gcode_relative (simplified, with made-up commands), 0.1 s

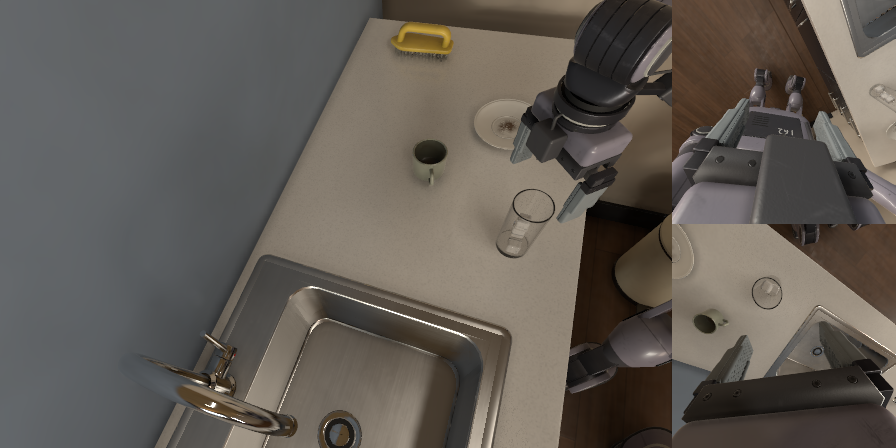R 365 -390 1186, 3 2 -100, 7 100 2, 94. L 342 -3 1256, 0 0 -100, 0 -100 0, 94. Camera 680 -204 1651, -8 -49 -87, -90 40 -14

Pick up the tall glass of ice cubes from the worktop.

T1 G91 G1 X-9.3 Y-6.8 Z-6.8 A2.3 B-1.9 C-5.4 S94.0
